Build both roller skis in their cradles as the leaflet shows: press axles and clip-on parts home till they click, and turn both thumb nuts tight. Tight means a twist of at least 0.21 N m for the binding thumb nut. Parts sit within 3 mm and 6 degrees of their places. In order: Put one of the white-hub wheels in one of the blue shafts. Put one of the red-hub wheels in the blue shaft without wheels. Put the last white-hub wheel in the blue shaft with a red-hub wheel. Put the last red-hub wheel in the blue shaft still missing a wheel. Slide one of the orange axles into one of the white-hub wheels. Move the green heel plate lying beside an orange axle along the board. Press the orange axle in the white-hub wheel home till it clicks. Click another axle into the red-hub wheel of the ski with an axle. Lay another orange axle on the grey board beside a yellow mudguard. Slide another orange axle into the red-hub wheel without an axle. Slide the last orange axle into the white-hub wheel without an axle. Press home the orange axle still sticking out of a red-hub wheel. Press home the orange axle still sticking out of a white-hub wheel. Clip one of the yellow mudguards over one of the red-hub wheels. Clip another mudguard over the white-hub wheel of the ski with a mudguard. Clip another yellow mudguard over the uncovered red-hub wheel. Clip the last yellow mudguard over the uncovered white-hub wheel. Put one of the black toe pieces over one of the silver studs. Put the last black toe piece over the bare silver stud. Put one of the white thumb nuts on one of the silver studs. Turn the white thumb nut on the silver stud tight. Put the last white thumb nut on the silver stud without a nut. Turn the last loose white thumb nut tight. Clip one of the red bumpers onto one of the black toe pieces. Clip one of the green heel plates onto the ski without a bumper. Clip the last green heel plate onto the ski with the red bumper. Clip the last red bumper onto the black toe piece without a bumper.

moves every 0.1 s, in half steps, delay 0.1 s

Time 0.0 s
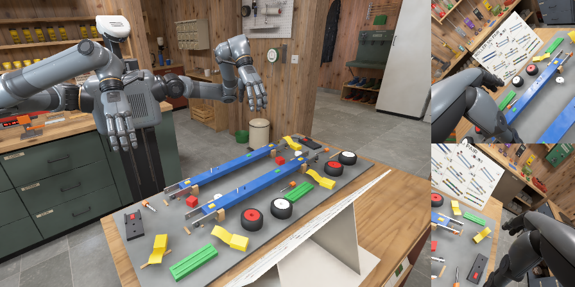C527 R433569402500600500534501406096t517487622i529606624m506607625r482607621e338538410 L527567459500600501467499594096t517513622i529394623m506393625r482393621e512579548

hold
R500496500 L500496500
R500486500e500486500 L500486500e500486500
R500470500e500470500 L500470500e500470500
R499458502e500458500 L499458502e500460500
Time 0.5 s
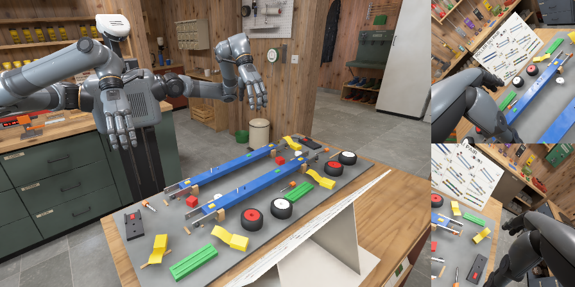C527 R433567402500600501534501406096t517487622i529606624m506607625r482607621e338537410 L527565459500600501467499594096t517513622i529394623m506393625r482393621e512577548

R499448502e500454500 L499448502e502452497
R500446500e500452500 L499446502e504450497
R500454500e500456500 L500452500e501454498
R498460499e500458500 L500460500e500458500
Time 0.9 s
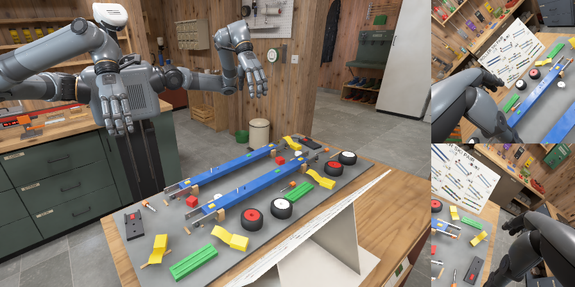C527 R433556402500600501534501406096t517487622i529606624m506607625r482607621e338527410 L527554459500600501467499594096t517513622i529394623m506393625r482393621e512568547

R500460500e500460500 L500460500e500460500
R500460500e500460500 L498460499e500460500
R500458500e500458500 L498458499e500458500
R500458500e500458500 L500458500e500458500
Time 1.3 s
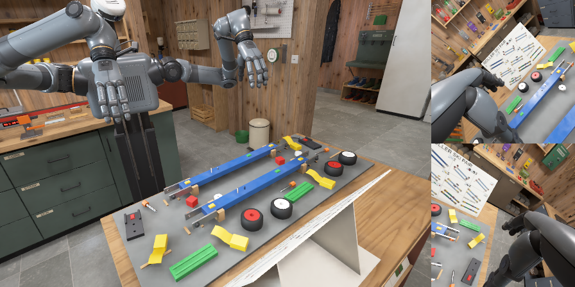C527 R433547402500600501534501406096t517487622i529606624m506607625r482607621e338518410 L527545459500600501467499594096t517513622i529394623m506393625r482393621e512559547

R499460502e500460500 L500460500e499460502
R499460502e500460500 L500460500e500460500
R500464500e498462499 L500464500e499464502
R500474500e498466499 L500476500e495470504
